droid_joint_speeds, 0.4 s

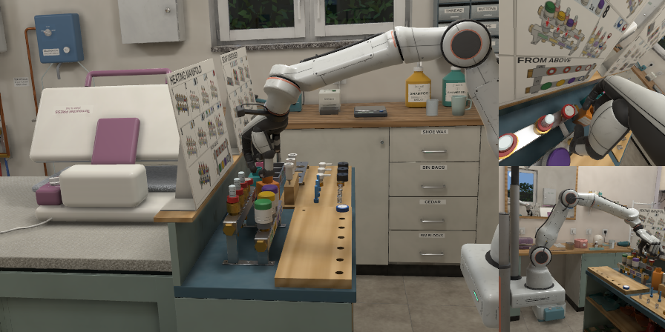R joints 6 18 88 -53 63 51, 702 -163 1012, 0 -1 -100, 54 -84 1, 24, tips 24 35 155, 24 98 156, 9 64 90, -14 61 79, -31 59 72. Torso joints 441. Base. Camera 450 1349 1435, 17 -95 -25, -98 -17 -5

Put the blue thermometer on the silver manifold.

[0.27, -0.48, 0.86, 0.08, -0.62, 0.13, 0.83, 0.000, 0.000, 0.000, 0.000, 0.000, 0.000, 0.000, -0.004, 0.029, 0.000, -0.008, 0.016, 0.003, -0.007, 0.023, 0.000, 0.000, 0.000, 0.000]
